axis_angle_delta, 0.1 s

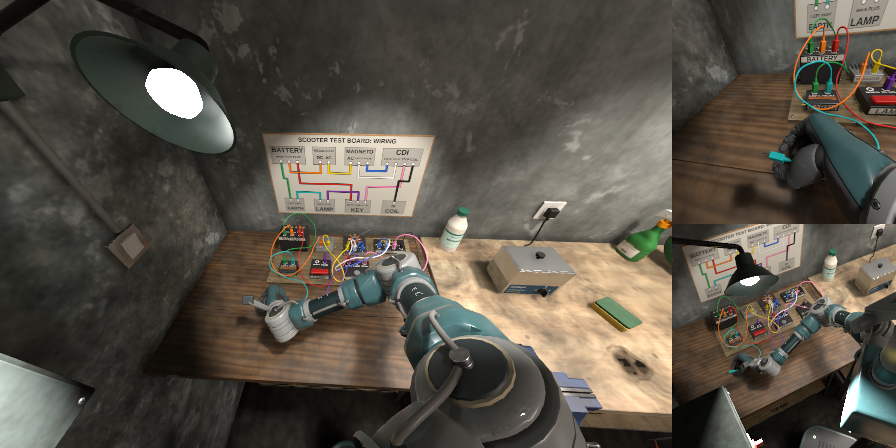R 586 -107 15, 51 43 -74, 65 -76 0, 7, tips 15 31 124, 16 63 125, 6 43 74, -10 40 66, -21 39 60. Base. Camera 119 -57 718, 58 -47 -66, -63 -77 0

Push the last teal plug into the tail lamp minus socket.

position: 0.1 0.1 -0.1; thumb: 0.0 0.0 0.1; index: 0.0 0.0 0.0; middle: 0.0 0.0 0.0; ring: 0.0 -0.1 -0.1; little: 0.0 0.0 0.0
base: 0.0 0.0 0.0
